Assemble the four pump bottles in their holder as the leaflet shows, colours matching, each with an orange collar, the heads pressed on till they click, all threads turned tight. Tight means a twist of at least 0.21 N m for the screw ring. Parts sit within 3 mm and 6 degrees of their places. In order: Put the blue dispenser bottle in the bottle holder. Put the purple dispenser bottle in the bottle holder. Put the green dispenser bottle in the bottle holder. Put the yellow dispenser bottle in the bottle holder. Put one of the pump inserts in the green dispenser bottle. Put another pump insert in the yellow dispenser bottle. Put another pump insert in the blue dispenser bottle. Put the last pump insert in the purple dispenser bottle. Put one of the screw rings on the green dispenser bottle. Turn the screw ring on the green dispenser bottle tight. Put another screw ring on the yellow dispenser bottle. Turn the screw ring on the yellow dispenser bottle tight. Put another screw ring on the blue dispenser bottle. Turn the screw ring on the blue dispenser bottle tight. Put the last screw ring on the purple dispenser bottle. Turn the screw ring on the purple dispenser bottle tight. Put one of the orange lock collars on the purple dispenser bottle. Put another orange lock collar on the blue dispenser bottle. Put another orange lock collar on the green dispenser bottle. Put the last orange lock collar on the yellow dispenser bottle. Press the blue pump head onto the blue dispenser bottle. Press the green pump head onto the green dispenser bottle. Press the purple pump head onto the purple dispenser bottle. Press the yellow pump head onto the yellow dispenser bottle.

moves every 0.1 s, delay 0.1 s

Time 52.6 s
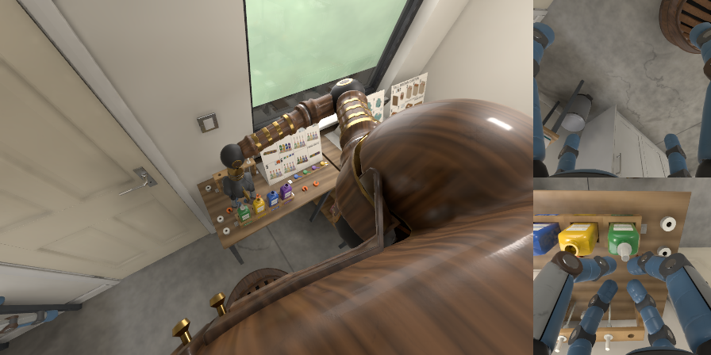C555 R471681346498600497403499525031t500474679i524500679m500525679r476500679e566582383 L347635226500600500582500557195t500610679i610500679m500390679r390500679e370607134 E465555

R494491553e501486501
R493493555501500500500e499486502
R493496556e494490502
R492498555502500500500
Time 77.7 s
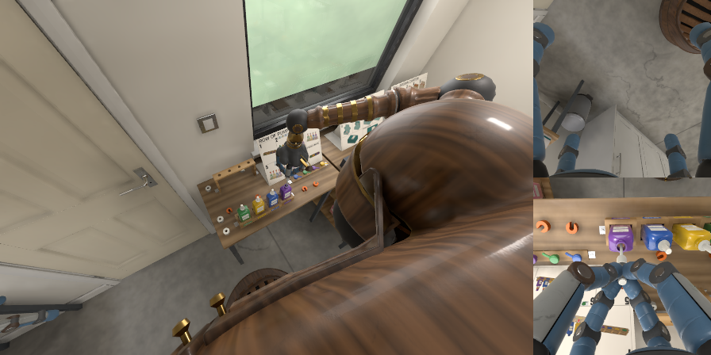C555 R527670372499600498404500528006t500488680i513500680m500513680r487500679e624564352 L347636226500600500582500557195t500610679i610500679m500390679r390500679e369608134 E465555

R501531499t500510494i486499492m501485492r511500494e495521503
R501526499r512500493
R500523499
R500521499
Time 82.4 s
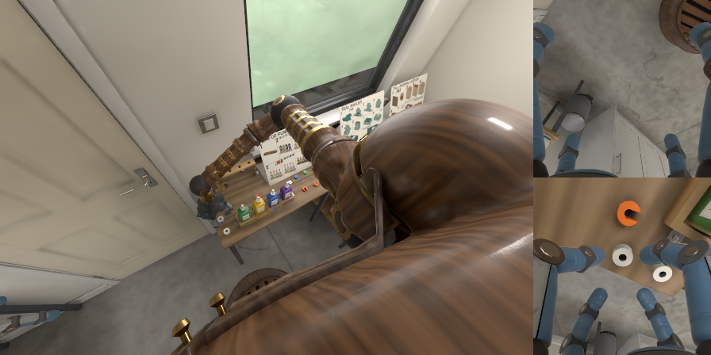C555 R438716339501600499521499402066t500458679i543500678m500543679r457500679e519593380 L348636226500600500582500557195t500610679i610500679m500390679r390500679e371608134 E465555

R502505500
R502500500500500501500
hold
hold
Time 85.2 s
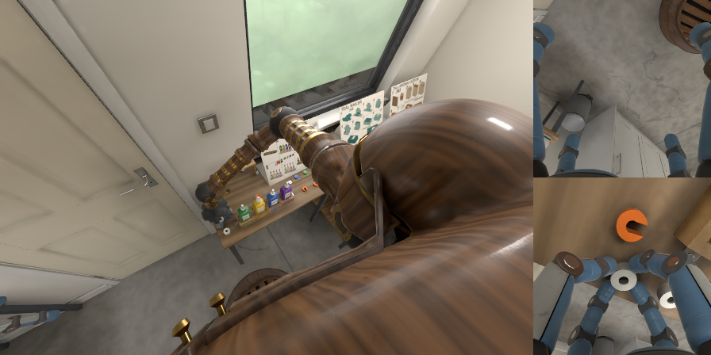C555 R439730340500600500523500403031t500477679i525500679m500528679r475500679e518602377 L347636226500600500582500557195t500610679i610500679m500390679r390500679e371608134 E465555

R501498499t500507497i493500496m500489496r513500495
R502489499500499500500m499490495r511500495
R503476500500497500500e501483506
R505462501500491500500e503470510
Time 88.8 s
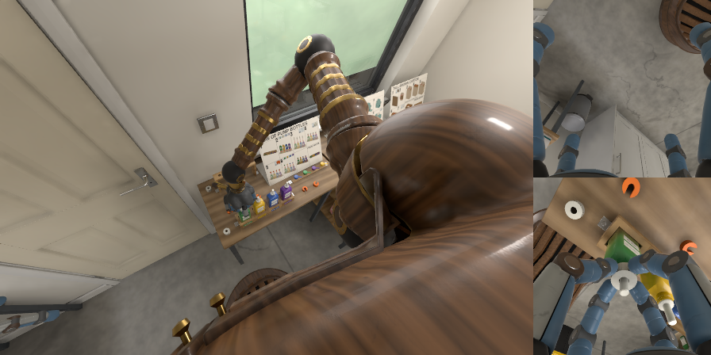C555 R472695340499600500591501542028t500479679i525500678m501526679r478500679e535555386 L347636226500600500582500557195t500610679i610500679m500390679r390500679e370608134 E465555

R502501500i492502496r511500495
Rt500507497i490502496m498488495r512500494
R502501500500504500500t500508496i489502495m498487494r514500493
R502501500500523500500
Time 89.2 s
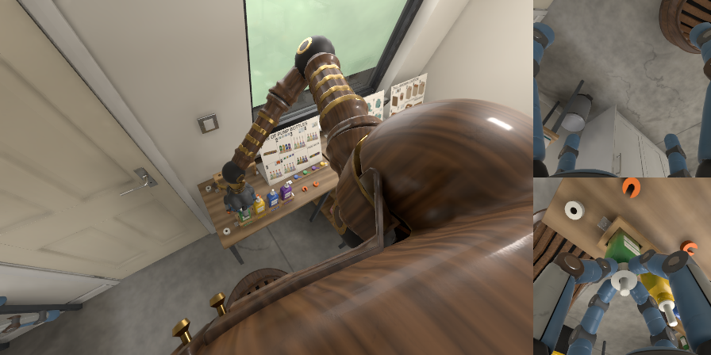C555 R472695340499600500591501542028t500479679i524500678m500526679r478500679e535556386 L347636226500600500582500557195t500610679i610500679m500390679r390500679e370608134 E465555

R501501500500543500500m499487494
R502501500500552500500
R502501499500554500500
R502501499501555500500
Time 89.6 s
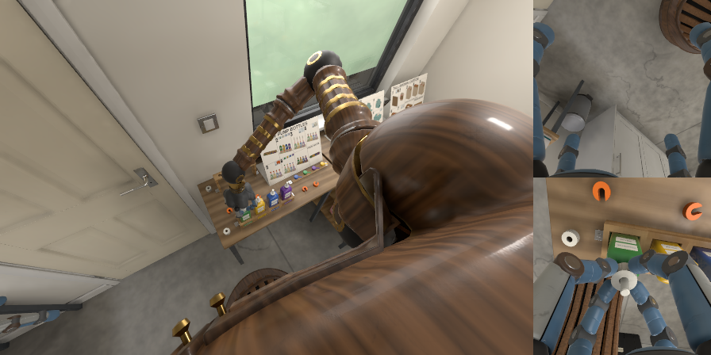C555 R472695340500600500598500480027t500479679i524500678m501526679r478500679e543564387 L347636226500600500582500557195t500610679i610500679m500390679r390500679e370608134 E465555

R502501499501555500500
R502502499500555500500
R501502499500555500500e519534494
R501501499500554500500
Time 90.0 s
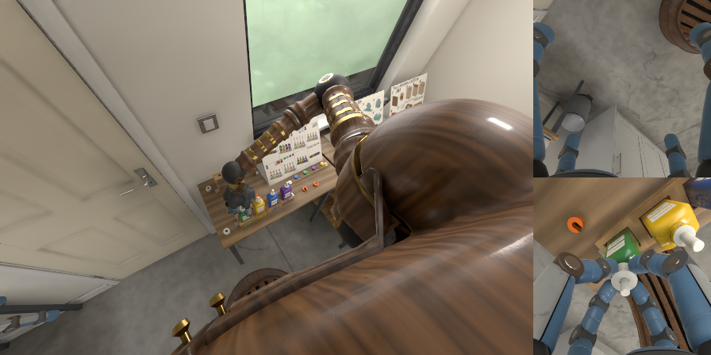C555 R472696340500600500561500420027t500479678i524500678m501526679r478500679e554579385 L347636226500600500582500557195t500610679i610500679m500390679r390500679e370608134 E465555

R501502499500554500500
R502502499500555500500
R502502499500555500500
R501502499500554500500
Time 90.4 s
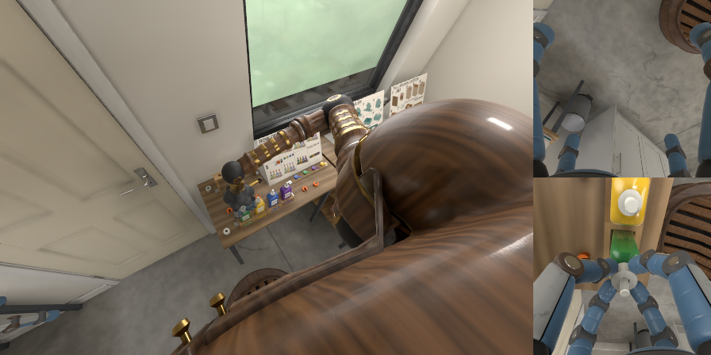C555 R472696340500600500483500401027t500479678i524500678m501526679r478500679e563594381 L347636226500600500582500557195t500610679i610500679m500390679r390500679e370608134 E465555

R501502499500554500500
R501502499500555500500e511537482
R501502499500555500500
R502502499500554500500
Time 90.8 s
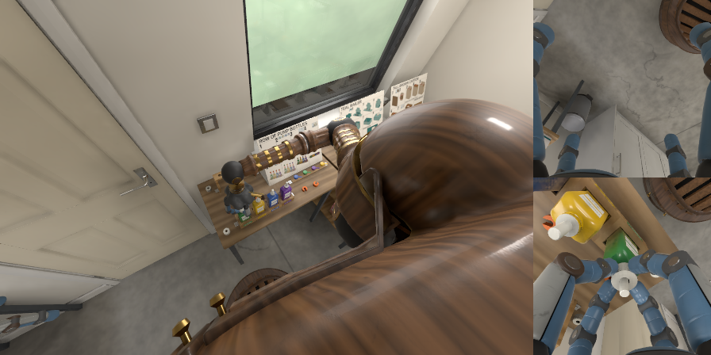C555 R472696340500600500411500454027t500479678i524500678m501526679r478500679e569610374 L347636226500600500582500557195t500610679i610500679m500390679r390500679e370608134 E465555

R501502499500554500500
R501502499500555500500t500507497i489503495m497487494r513498494
R501502499500555500500
R501502499500555500500
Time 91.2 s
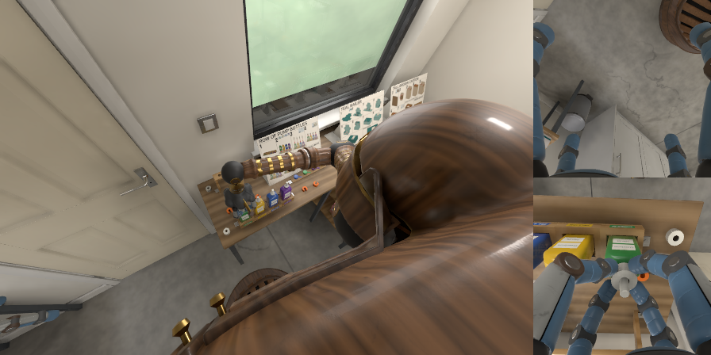C555 R472696340500600500406500533027t500479679i524500678m500526679r478500679e573627362 L347636226500600500582500557195t500610679i610500679m500390679r390500679e370608134 E465555

R501502499500555500500e500538466
R501501500500554500500
R501501500500554500500
R501502500500555500500
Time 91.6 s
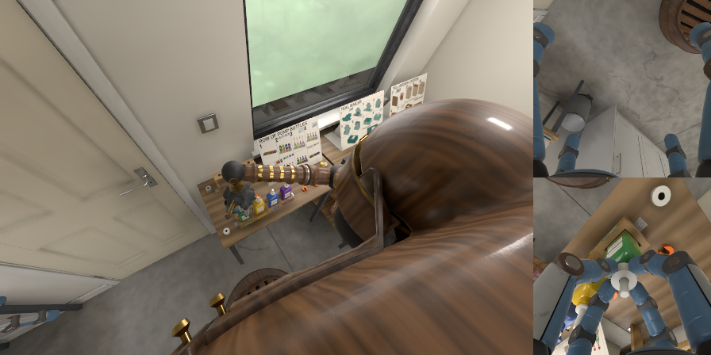C555 R472696340500600499460501591028t500479679i524500678m499526679r478499679e574644347 L347636226500600500582500557195t500610679i610500679m500390679r390500679e370608134 E465555

R501501500501554500500m500487494r513500493
R501501499501552499500e486530458
R501501499500549499500e488520469
R501501500501534500500e494509485
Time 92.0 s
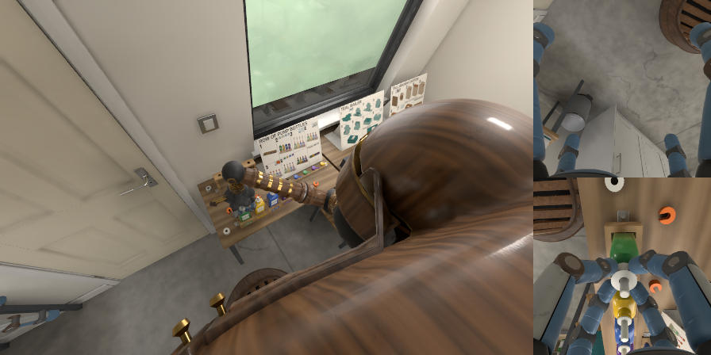C555 R472696340500600499537501593027t500479679i524500678m500526679r478500679e570660328 L347636226500600500582500557195t500610679i610500679m500390679r390500679e370608134 E465555

R502501501501514500500
hold
R502501500
R501500500500500500500
hold
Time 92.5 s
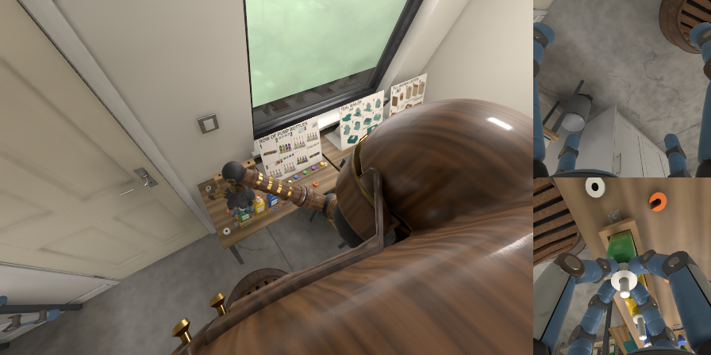C555 R472696340500600500556501583027t500479679i524500678m500526679r478500679e568662324 L347637227500600500582500557195t500610679i610500679m500390679r390500679e370608134 E465555

hold
R502500500
Ri489501494r513500494
R501500500
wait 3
Rt500505498i493501497m500492497r508500497e502497505
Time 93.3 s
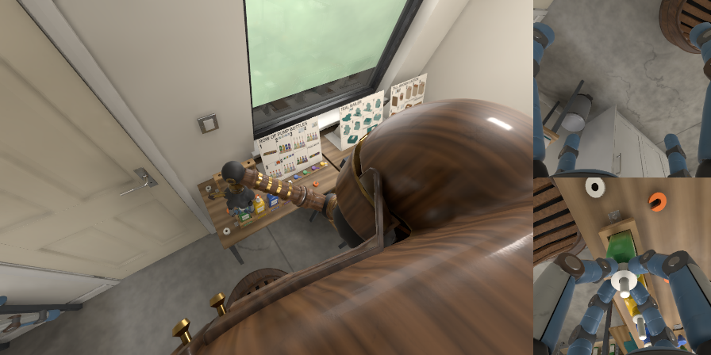C555 R472696340500600499556501583027t500479679i524500678m500526679r478500679e568662324 L347636226500600500582500557195t500610679i610500679m500390679r390500679e370608134 E465555

R502501499500498500500t500501500i499500500m500499500r501500500e504494510
R502501500500493500500t500499500i501500500m500501500r499500500e505492513
R502501500500485500500t500499500i501500500m500501500r499500500
R501501500500469500500t500498499i502500499m500502499r498500499
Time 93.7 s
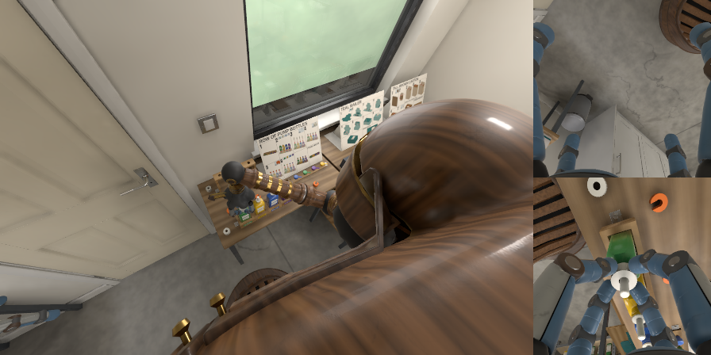C555 R472696340500600500552500585030t500478679i525500678m500528679r476500680e569660328 L347637227500600500582500557195t500610679i610500679m500390679r390500679e370608134 E465555

R501501500500454501500t500497500i503500500m500502500r498500500
R502500500499447501500t500496500i504500500m500504500r496500500e510464544
R502499500499446500500t500496500i502500500m500502500r496500500
R502499500499446500500i499500500m500499500
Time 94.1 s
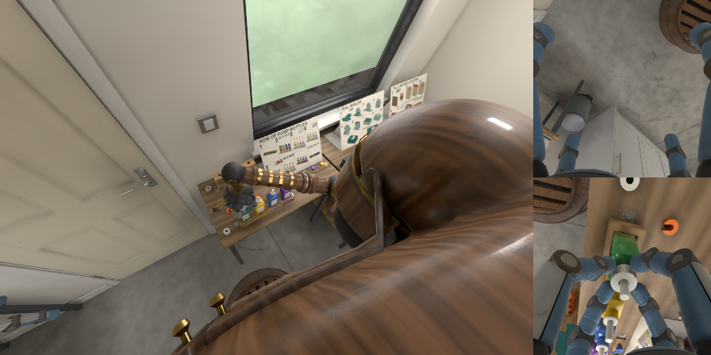C555 R472697340500600500494500600036t500475679i528500678m500530679r474499679e573649342 L347636226500600500582500557195t500610679i610500679m500390679r390500679e370608134 E465555

R501499499499447501500t500498500m500497500e501460538
R501499499499447501500i499500501
R502499500499447500500i500500501r500501500
R502499500499447500500
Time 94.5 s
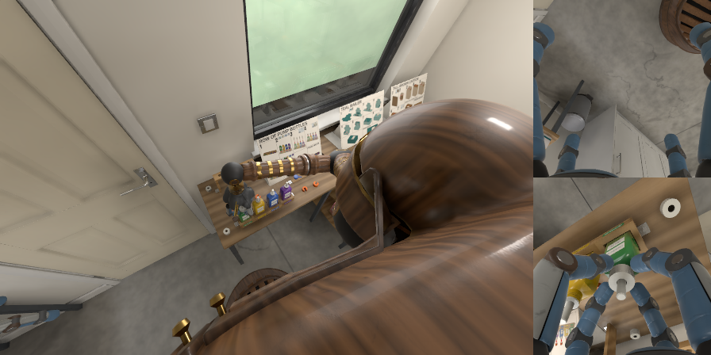C555 R472697340501600500430500571038t500472679i528500678m500529679r471499679e574632359 L347636226500600500582500557195t500610679i610500679m500390679r390500679e370608134 E465555

R501499500499447501500
R501499500499447501500
R502499500500447500500e487459524
R502499499500447500500
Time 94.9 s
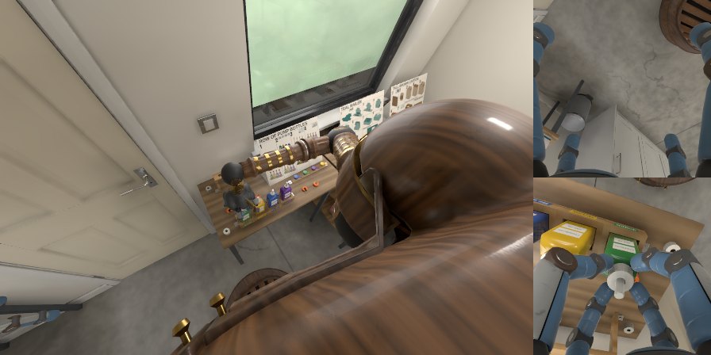C555 R472697340501600500400501498037t500471679i528500679m500528679r471500679e570615371 L347636226500600500582500557195t500610679i610500679m500390679r390500679e370608134 E465555

R501499500499447500500
R501499500499447500500
R502499500500447500500
R502499499499447500500
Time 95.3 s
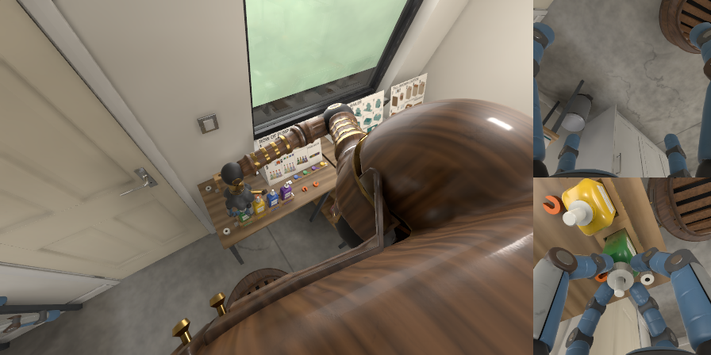C555 R472697340501600501433501426037t500471679i528500679m500528679r471500679e563598379 L347637226500600500582500557195t500610679i610500679m500390679r390500679e370608134 E465555

R501499500499447500500e481463512
R501500500500447501500
R501499500500447501500
R502499500499447500500
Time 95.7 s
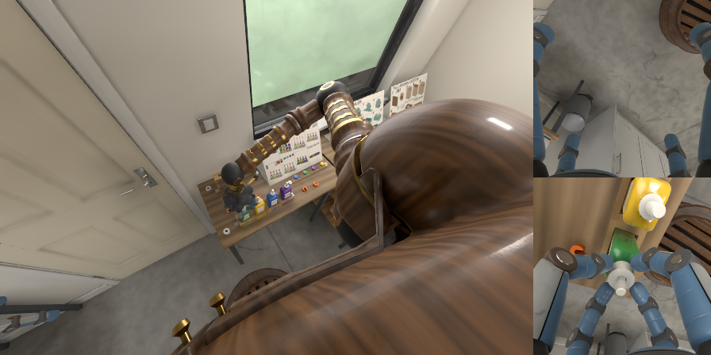C555 R472697340500600501517501402037t500471679i528500679m500528679r471500679e555583384 L347636226500600500582500557195t500610679i610500679m500390679r390500679e370608134 E465555

R502499500500447500500
R502499500500447500500
R501499500500447500500e473467501
R501499500499447500500
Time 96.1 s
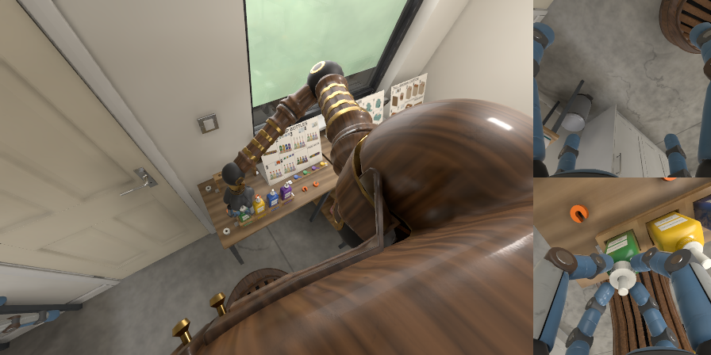C555 R472697340500600501584501445037t500471679i528500679m500528679r471500679e545569386 L347636226500600500582500557195t500610679i610500679m500390679r390500679e370608134 E465555

R502499500499447500500
R502499500500447500500
R502499500500451500500
R501499500500470500500
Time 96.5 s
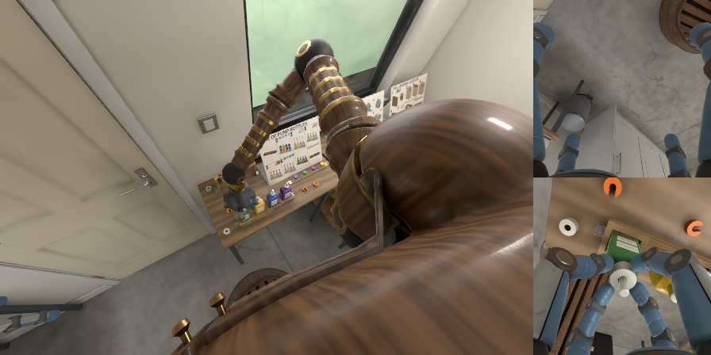C555 R472697340500600500599500513037t500471679i528500679m500528679r471500679e534556386 L347637226500600500582500557195t500610679i610500679m500390679r390500679e371608134 E465555

R501500500500490500500
R502500499
hold
hold
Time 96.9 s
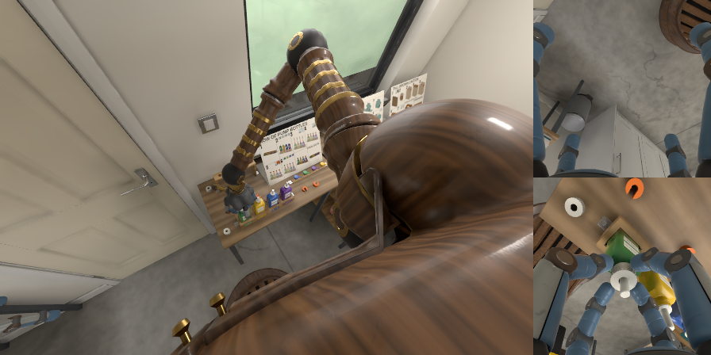C555 R472697340500600500588500548037t500471679i528500679m500528679r471500679e530552385 L347637226500600500582500557195t500610679i610500679m500390679r390500679e371608134 E465555

hold
hold
R501500499
hold
hold
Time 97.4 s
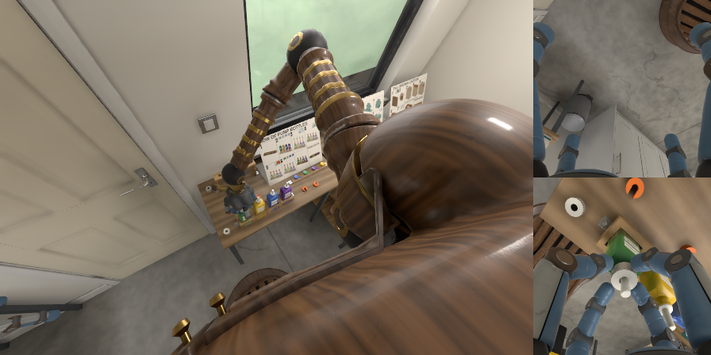C555 R472697340500600500588500548037t500471679i528500679m500528679r471500679e529552385 L347637226500600500582500557195t500610679i610500679m500390679r390500679e371608134 E465555

Rt500503500i497500500m500497500r504500500
R501500500500501500500t500505500i494500500m500495500r506500500
R501500500500507500500t500505500m500495500r506500500
R501499500500515501500t500505500i499500500m500499500r506500500
R502500500500531501500t500501499i497500499m500498499r502500499
